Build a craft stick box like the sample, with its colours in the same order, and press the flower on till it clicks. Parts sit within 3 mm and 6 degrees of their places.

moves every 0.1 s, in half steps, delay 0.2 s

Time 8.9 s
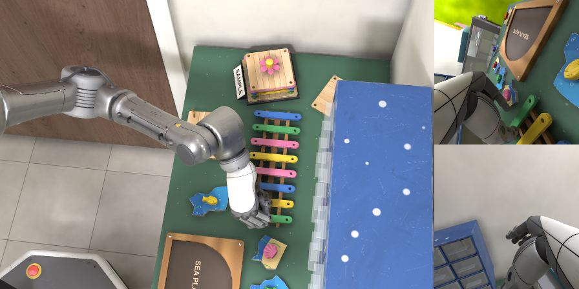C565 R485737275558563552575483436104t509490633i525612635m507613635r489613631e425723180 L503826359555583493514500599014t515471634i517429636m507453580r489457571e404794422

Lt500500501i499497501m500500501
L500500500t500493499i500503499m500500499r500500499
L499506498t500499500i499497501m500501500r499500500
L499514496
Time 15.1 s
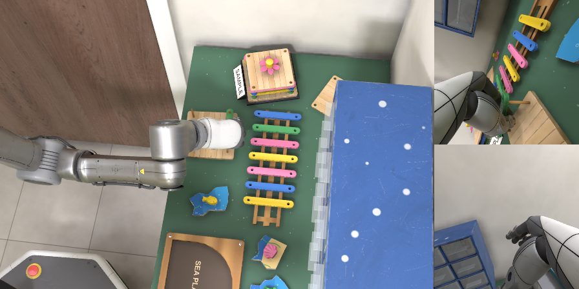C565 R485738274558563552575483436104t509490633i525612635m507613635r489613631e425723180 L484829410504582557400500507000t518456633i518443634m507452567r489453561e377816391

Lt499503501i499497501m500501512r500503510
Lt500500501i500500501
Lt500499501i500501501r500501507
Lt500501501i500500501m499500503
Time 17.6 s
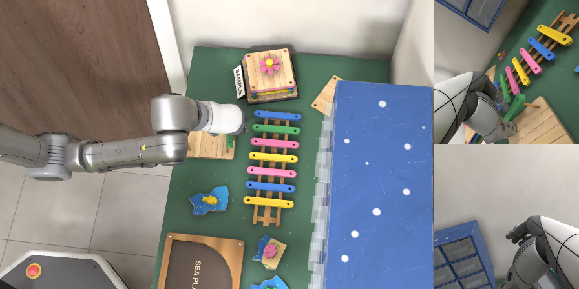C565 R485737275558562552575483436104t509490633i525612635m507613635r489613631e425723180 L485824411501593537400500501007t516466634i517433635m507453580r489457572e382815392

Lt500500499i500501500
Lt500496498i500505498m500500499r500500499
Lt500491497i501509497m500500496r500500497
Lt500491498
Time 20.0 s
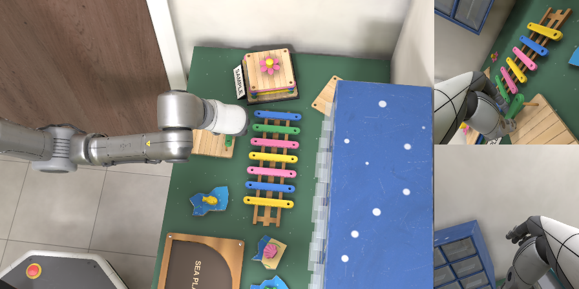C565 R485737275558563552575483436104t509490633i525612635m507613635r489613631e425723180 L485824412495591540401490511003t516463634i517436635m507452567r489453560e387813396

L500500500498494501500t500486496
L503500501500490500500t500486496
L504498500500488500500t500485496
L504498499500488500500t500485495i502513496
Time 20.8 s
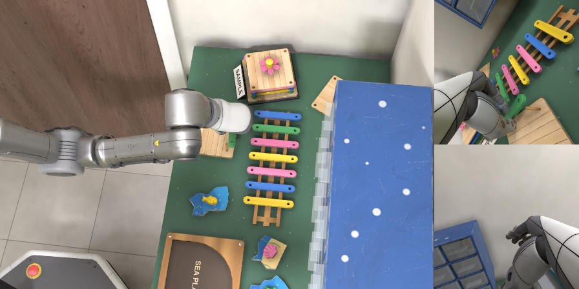C565 R485738275558563552575483436104t509490633i525612635m507613635r489613631e425723180 L486824412490592538401489502003t516463634i517436635m507452567r489453560e390813393

L498500501505500496500t500486495
L496504500512500487500t500486496
L494506496519500484500t500486496
L493504494525500488500t500486496
L497500493524500495500t500486496
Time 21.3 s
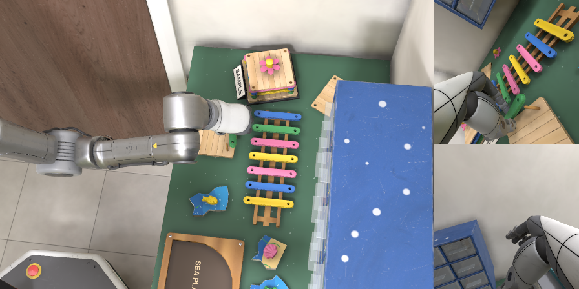C565 R485738275558563552575483436104t509490633i525612635m507613635r489613631e425723180 L486825412495590543400494502003t516463634i517436636m507452567r489453560e385814393

L499492496514500499500t500487496i503515495
L499482498t500487496
L498474501500502500500t500486495
L496476501500506500500t500486495i502514495
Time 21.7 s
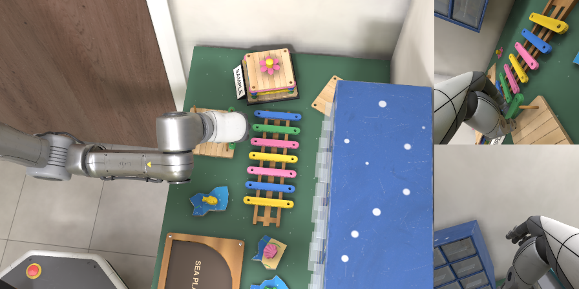C565 R485737274558562552575483436104t509490633i525612635m507613635r489613631e425723180 L486824411499584554400498501003t516463634i517436636m507452567r489453560e384814392

L492484501500512500500t500486495
L489490500500516500500t500487496
L487494501500520500500t500486496
L490496502500518500500t500486496
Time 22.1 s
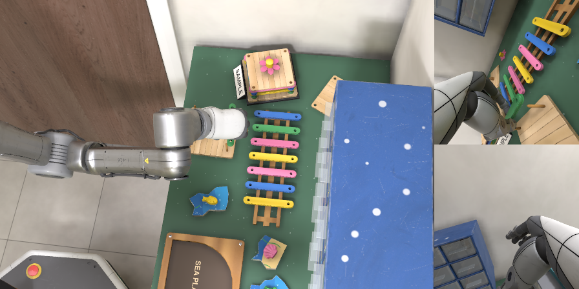C565 R485738274558562552575483436104t509490633i525612635m507613635r489613631e425723180 L485820411502584554400498507003t516463634i518436636m507452567r489453560e383814395

Lt500486495
Lt500486495
Lt500486495
Lt500486496
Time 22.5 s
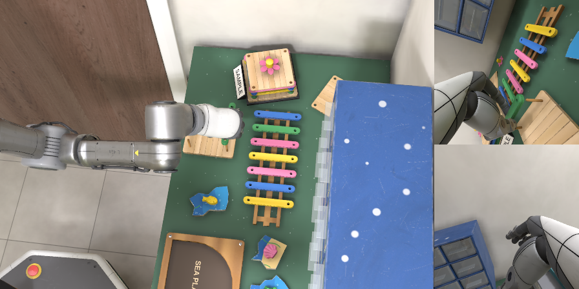C565 R485737275558562552575483436104t509490633i525612635m507613635r489613631e425723180 L484820412507584554401498516003t516463634i518436636m507452567r489453560e380813398

L497500499501500497500t500486496
L497502497504498494500t500486496
L497504497509498490500t500486495
L497504497512496487500t500486495
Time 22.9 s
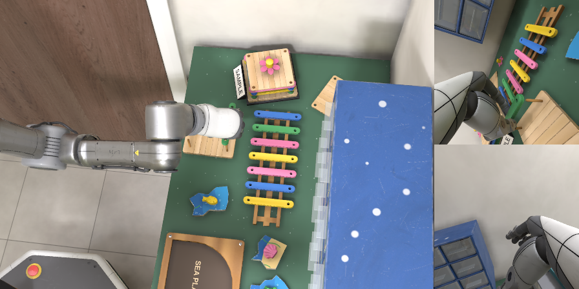C565 R485738275558563552575483436104t509490633i525612635m507613635r489613631e425723180 L484820412508584554401498516003t516463634i518436636m507452567r489453560e379814397

L497504497511498489500t500486495
Lt500486496
L498498501501500497500t500486496
Lt500486496
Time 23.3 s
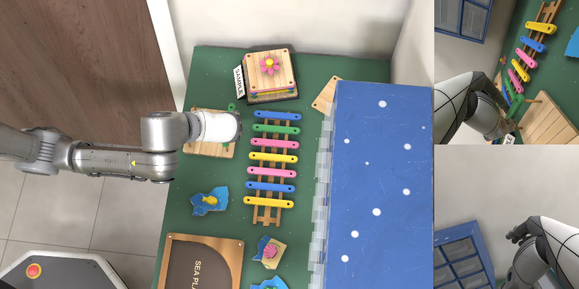C565 R485737274558562552575483436104t509490633i525612635m507613635r489613631e425723180 L484821411512579560401504514003t516463634i518436636m507452567r489453560e375815395

Lt500486495i501514495
Lt500486495
L498500501502498499500t501486495
L500500500504496499500t500486495
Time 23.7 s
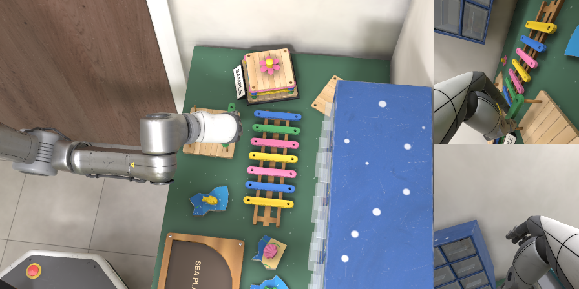C565 R485737275558562552575483436104t509490633i525612635m507613635r489613631e425723180 L484821411513579560401505514003t516463634i517436635m507452567r489453560e375815395

L500500500t500486496
L498502501t500486496
L498506501t500486496
L498510501t500486495
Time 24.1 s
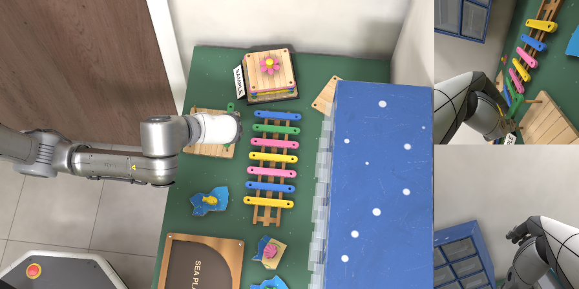C565 R485738274558562552575483436104t509490633i525612635m507613635r489613631e425723180 L484821411512578562401506512003t516463634i517436635m507452567r489453560e375815394

L498514501t500486495
L498518501t500486495
L498522501t500486496
L498522501t500486496
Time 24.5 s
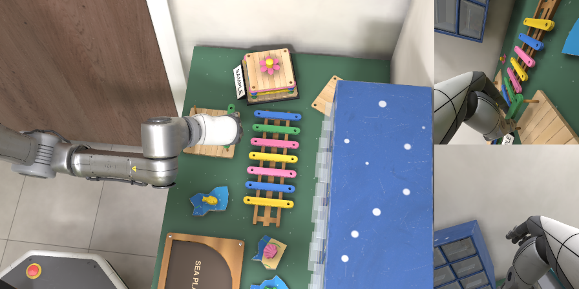C565 R485737275558562552575483436104t509490633i525612635m507613635r489613631e425723180 L484824411512578561401506513003t516463634i517436635m507452567r489453560e374815394

L498522501t500486496
L497520499t500486495
L497516499t500486495
L498510501t500486495
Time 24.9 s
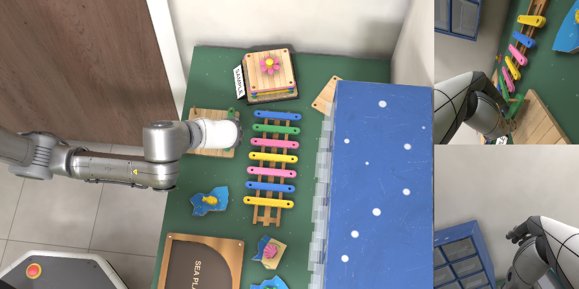C565 R485737275558562552575483436104t509490633i525612635m507613635r489613631e425723180 L484829412512578562401505512003t516463634i517436635m507452567r489453560e372816393

L500504500t500486496
Lt500486496
Lt500486496
Lt500486495
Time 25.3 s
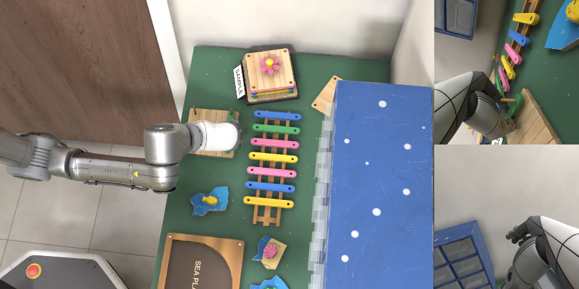C565 R485737275558562552575483436104t509490633i525612635m507613635r489613631e425723180 L484831411512578562401506513003t516463634i517436635m507452567r489453560e371816393

L498500501t500491497i501508497
Lt500499500i500501500
Lt500501500i500499500
hold
Lt500501500i500500499
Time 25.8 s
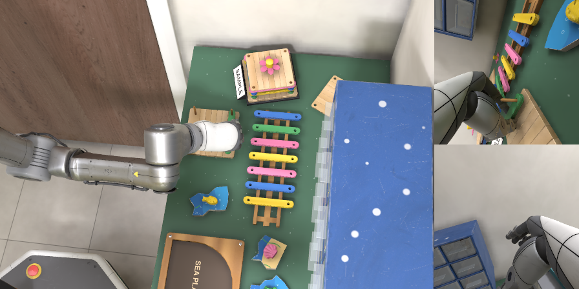C565 R485737274558562552575483436104t509490633i525612635m507613635r489613631e425723180 L484831411512578562401506513005t516464634i517435636m507452567r489453560e371816393

Lt500501500i500499500
Lt499504500i499497500
hold
Lt499505500
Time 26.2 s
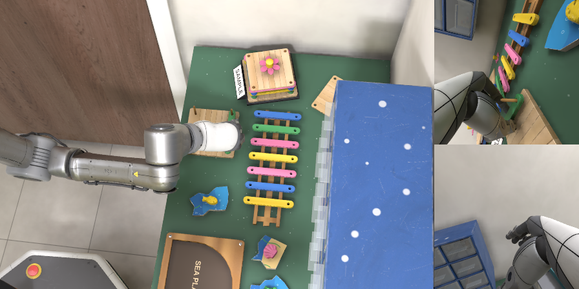C565 R485737274558562552575483436104t509490633i525612635m507613635r489613631e425723180 L484831411512578562401505513006t516465634i517433635m507452567r489453560e371816393

hold
L498494501
L498484501
L500476500498504501500t500499500m500500502r500501502
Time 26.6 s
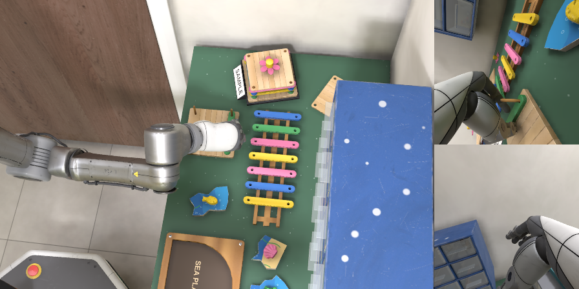C565 R485737274558562552575483436104t509490633i525612635m507613635r489613631e425723180 L484831411512578562401505513012t515469634i516431636m507452567r489453560e371816393

L503472501496514506500m500501505r500502505
L505476502495526509500m500503506r500501506
L512484504493534509500m500501507r500501506
L517492504492536512500r500501505
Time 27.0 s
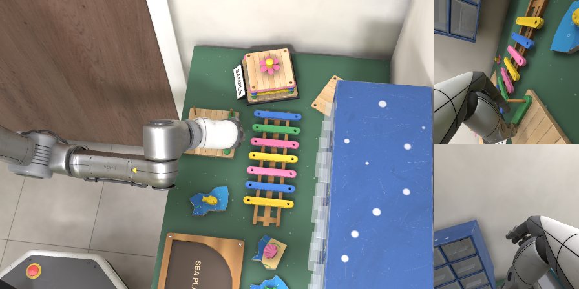C565 R485737274558562552575483436104t509490633i525612635m507613635r489613631e425723180 L485827411514579560402503519011t515469634i516431636m507452571r489455564e373814398

L521496504492538512500m500500503r500502504
L523498504490540513500m500500502r500501503
L524498506490540513500m500500502
L524496506490538513500m500500502
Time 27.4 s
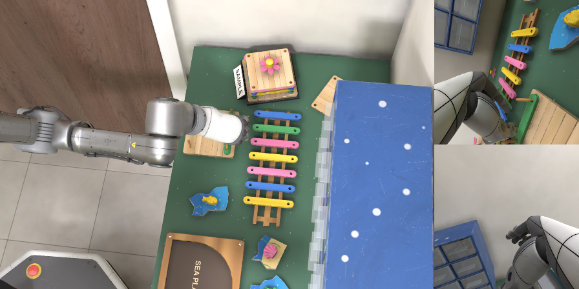C565 R485737275558562552575483436104t509490633i525612635m507613635r489613631e425723180 L489826412522583551410497543010t515468634i516431636m507454576r489456570e376808412

L524496506492538512500m499500502
L523496504490538513500m499500502
L523496504490540513500m500499502
L526494505490540513500
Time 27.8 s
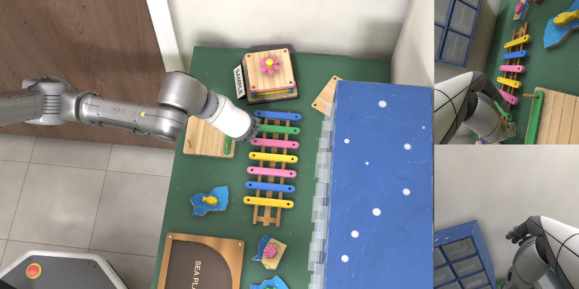C565 R485737275558562552575483436104t509490633i525612635m507613635r489613631e425723180 L494826412526588540425492566010t515468634i516431636m507454578r489456571e383798426

L524496506490538513500m500499501
L524498506490538513500e554456528
L526498505492538512500
L525496503492540512500
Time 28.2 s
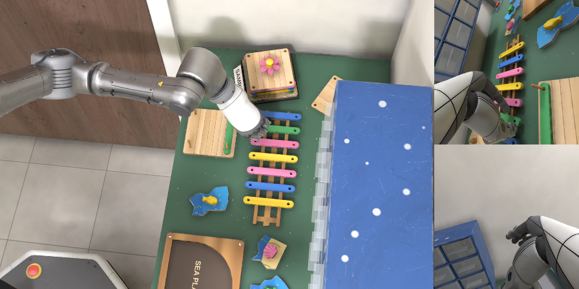C565 R485737275558563552575483436104t509490633i525612635m507613635r489613631e425723180 L500826413527592527447491584011t515468634i516431636m507453580r489456571e392788435

L525496503493538514500
L526496505491538514500
L526496505490538513500
L525494503492538512500
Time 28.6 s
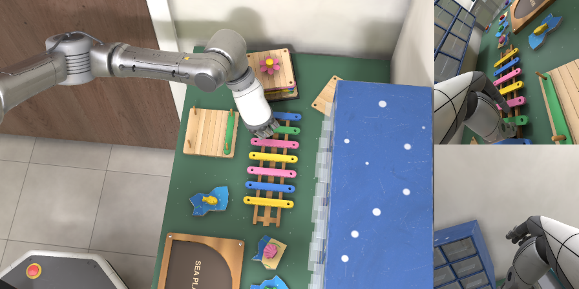C565 R485737275558563552575483436104t509490633i525612635m507613635r489613631e425723180 L505826413524596515473492596011t515468634i516431636m507453580r489456571e405780437

L524496501492538512500
L520496501492536512500
L513496501494530511500
L507496501497522508500
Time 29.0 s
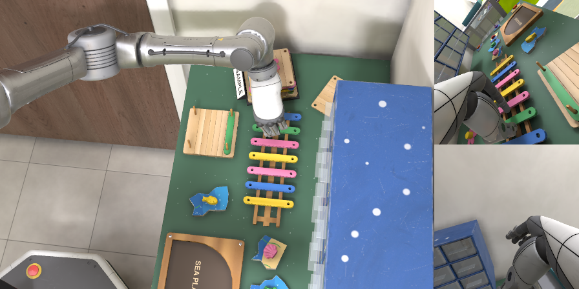C565 R485737275558563552575483436104t509490633i525612635m507613635r489613631e425723180 L510826414518598502500498600011t515468634i516431636m507453580r489456571e420773432

L502496499500512504500
hold
hold
hold
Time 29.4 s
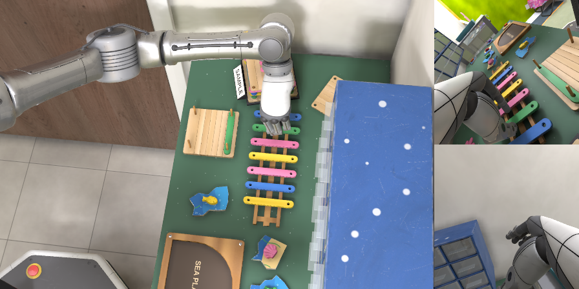C565 R485737275558563552575483436104t509490633i525612635m507613635r489613631e425723180 L512826414513599497514501599011t515468634i516431636m507453580r489456571e427769429

L497506499
L497514499
L497520499501500497500
L497518499
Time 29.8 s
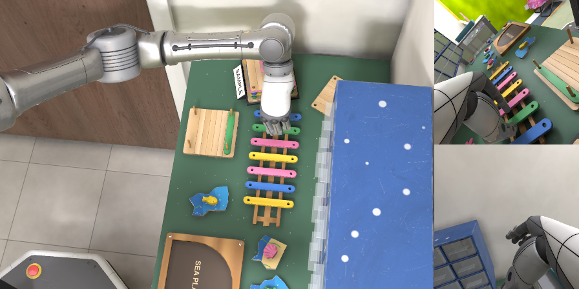C565 R485737275558563552575483436104t509490633i525612635m507613635r489613631e425723180 L512827414513599498514500599011t515468634i516431636m507453580r489456571e427770429

L497514499
L497508499
L497504499
L497500499
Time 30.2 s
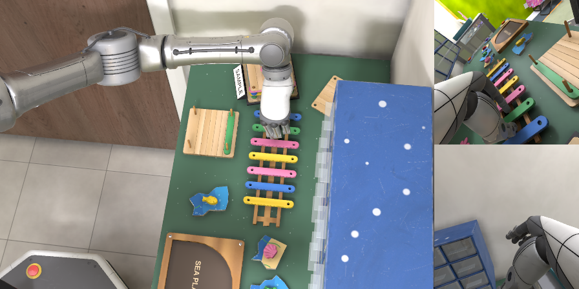C565 R485737275558563552575483436104t509490633i525612635m507613635r489613631e425723180 L512831414514599498514500599011t515468634i516431636m507453580r489456571e427771428

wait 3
Lt500499500i500502500
Lt501496500i501506500
hold
Lt501496500i501506500
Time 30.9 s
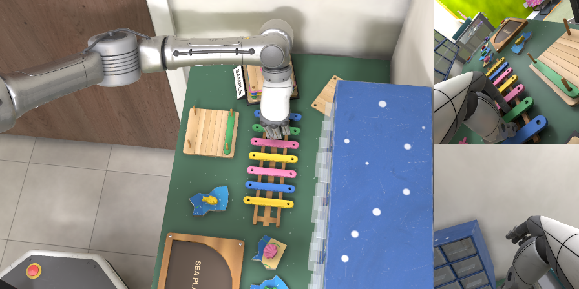C565 R485737275558563552575483436104t509490633i525612635m507613635r489613631e425723180 L512831414514599498514500599010t516468634i516432636m507453580r489456571e427771428

Lt500501500i500502500
Lt500497499i500505498m500500499r500500499
Lt500492498i501509497m500500496r500500497
Li501508497
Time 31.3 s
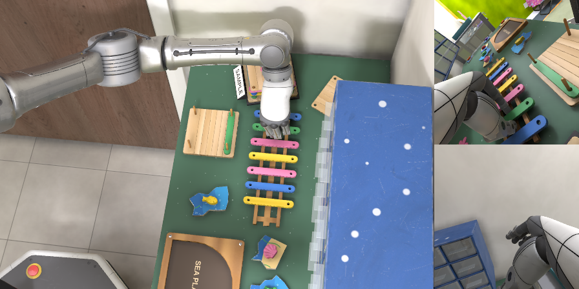C565 R485737275558563552575483436104t509490633i525612635m507613635r489613631e425723180 L512831414514599498514500599006t516466634i517436636m507453580r489456571e427771428

L497496499t501491498m500500497r500500497
L497486499t501491498m500500497r500500497
L497472499t501491498m500500497r500500497
L497454499500498500500t500491498m500500497r500500497
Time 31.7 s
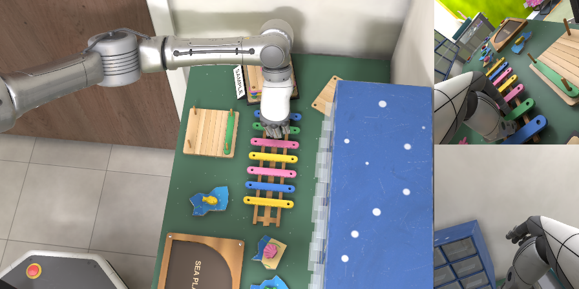C565 R485737275558563552575483436104t509490633i525612635m507613635r489613631e425723180 L512831414514599498514500599004t516465634i517437635m507453576r489456568e426771428

L497444497500494500500t500492498m500500497r500499497
L488452496500482500500
L478470498500470500500t500492498m500500497r500499497
L463486500500462500500
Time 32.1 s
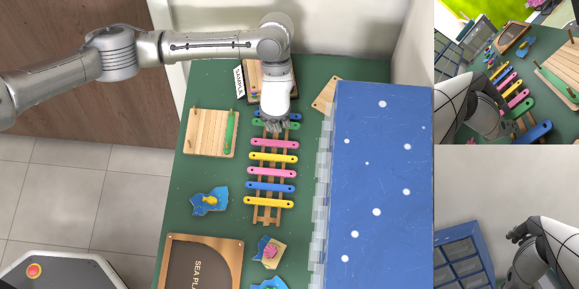C565 R485737275558563552575483437104t509490633i525612635m507613635r489613631e425723180 L512822414514599499511500599004t516465634i517437635m507452573r489456564e423769432

L454494499500460500500t500492498m500500497r500499498
L448498499498460501500
L447498497497458499500t500492498m500499498r500498499
L447498497499458498500
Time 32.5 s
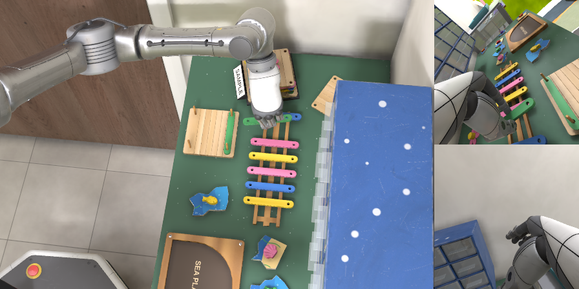C565 R485737275558563552575483437104t509490633i525612635m507613635r489613631e425723180 L504820414514599503484499599004t516465634i517437635m507452570r489455561e408775439

L448498499500458500500t500492498m500499499
L448500499500458500500t500492498e427528506
L448500499500458500500t500492498e428530499
L447500497500460500500t500492498
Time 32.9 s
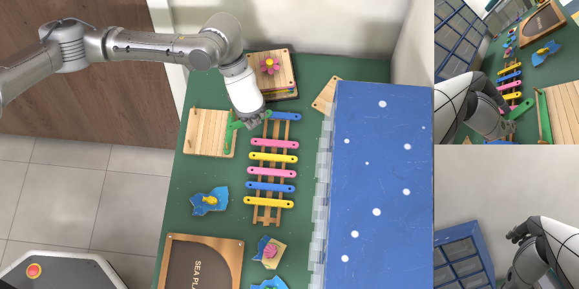C565 R485737275558562552575483437104t509490633i525612635m507613635r489613631e425723180 L494819414512599507456499590005t516465634i517437635m507451568r489453560e391780443

L448498499500460500500t500492498
L448498499500458500500t500491497
L448498499500458500500
L448498499500458500500
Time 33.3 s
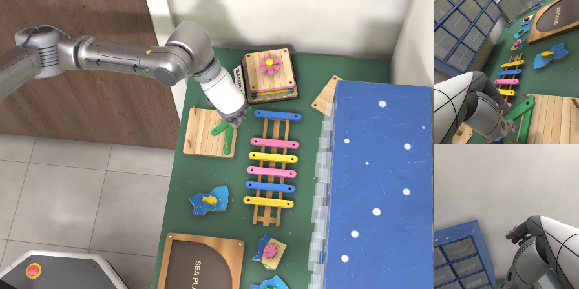C565 R485737275558563552575483437104t509490633i525612635m507613635r489613631e425723180 L483820414510599510432500573005t516465634i517437635m507451568r489453560e377785441

L448500499500458500500t500492498e446538468
L450500499502460499500e450540462
L450500499503460501500
L452498500501458502500
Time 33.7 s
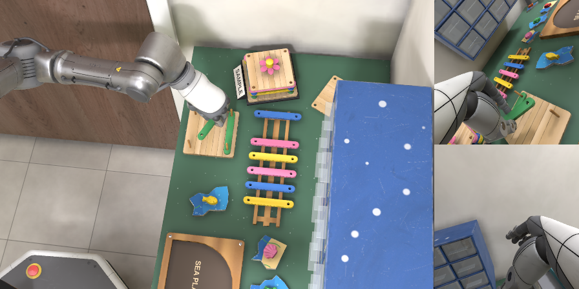C565 R485737275558563552575483437104t509490633i525612635m507613635r489613631e425723180 L473820415507599512413500549005t516464634i517437635m507451568r489453560e364792436

L456498498500458500500
L467500498500464500500
L480500497503474501500
L491498499503486501500
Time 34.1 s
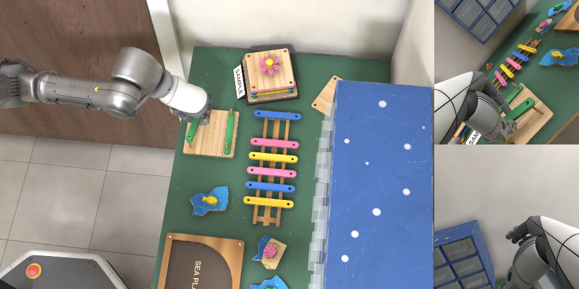C565 R485737275558563552575483436104t509490633i525612635m507613635r489613631e425723180 L464819415503599514402500522005t516465634i517437635m507451568r489453560e356799427

L496498500501494502500
hold
L497500499500500500500t500492498
Lt500492498
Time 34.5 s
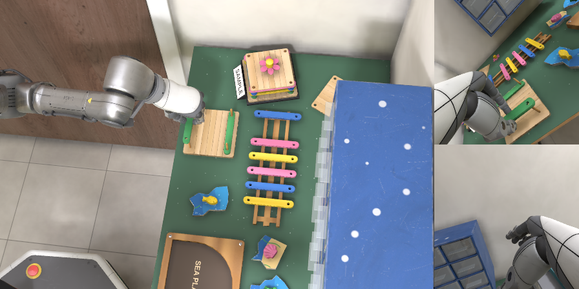C565 R485738275558563552575483436104t509490633i525612635m507613635r489613631e425723180 L462819415501599514401499513005t516465634i517437635m507451568r489453560e356800425

Lt500492498
L500498500t500492498
R497498499 L501502502t500492498
L503504503500498500500t500492498
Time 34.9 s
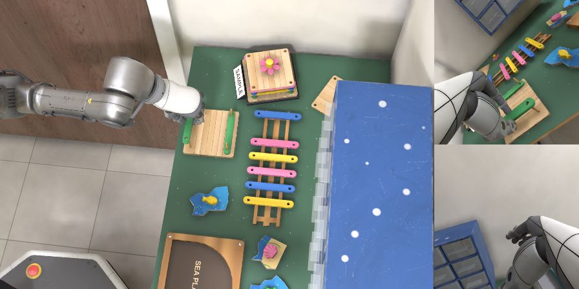C565 R485737275558563552575483436104t509490633i525612635m507613635r489613631e425723180 L462820415501599514401500513005t516465634i517437635m507451568r489453560e356800425

Lt500492498
Lt500492498
L498498501t500492498
Lt500492498
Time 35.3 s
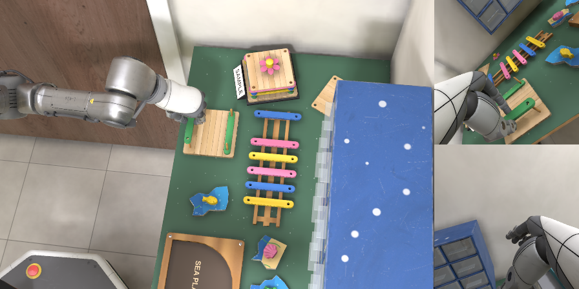C565 R485737275558563552575483436104t509490633i525612635m507613635r489613631e425723180 L462820415501599514401499512005t516465634i517437635m507451568r489453560e357801425

Lt500492497
Lt500492497
L499498498502498499500t500492498
L497500499t500492498
L497502499501498502500t500492498
L497506499t500492498
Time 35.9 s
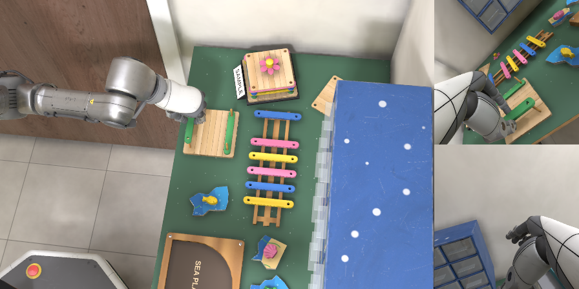C565 R485737275558563552575483436104t509490633i525612635m507613635r489613631e425723180 L463821415501599515401500511005t516465634i517437635m507451568r489453560e357801424

L500510500t500492498
L498516501t500492498
L498520501t500491498
L497524499t500491498
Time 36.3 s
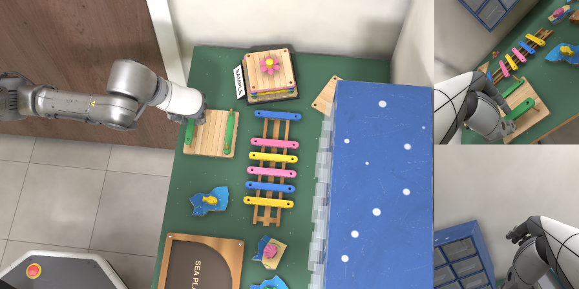C565 R485737275558563552575483436104t509490633i525612635m507613635r489613631e425723180 L462823415500599515401498511005t516465634i517437635m507451568r489453560e356801424

L497524499t500492498
L497524499t500492497
L497522499t500492497
L499516498t500492497
